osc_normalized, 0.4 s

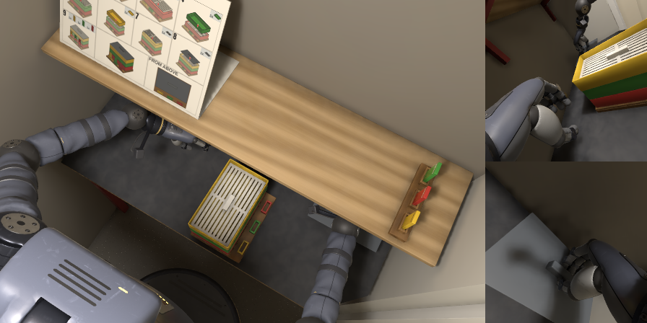R 622 -329 784, 1 -21 -98, 100 5 0, 11, tips 16 37 123, 22 63 124, 4 63 122, -13 72 121, -27 74 110. L 536 179 882, 14 -31 -94, -40 85 -34, 37, tips 15 -21 124, 21 -73 125, 4 -73 125, -13 -73 122, -28 -75 109. Base. Camera 160 -166 2115, 31 16 -94, 51 -86 3

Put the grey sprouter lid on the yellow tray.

[-0.031, 0.006, 0.013, -0.001, -0.001, 0.009, 1.00, 0.000, 0.000, 0.000, 0.000, 0.000, 0.000, 0.000, 0.000, 0.000, 0.000, 0.000, 0.000, 0.000, 0.000, 0.000, 0.000, 0.000, 0.000, 0.000, 0.000, 0.000, 0.23, 0.000, 0.000, 0.000, 0.000, 0.000, 0.000, 0.000, 0.000, 0.000, 0.000, 0.000, 0.000, 0.000, 0.000, 0.000, 0.000, 0.000, 0.000]
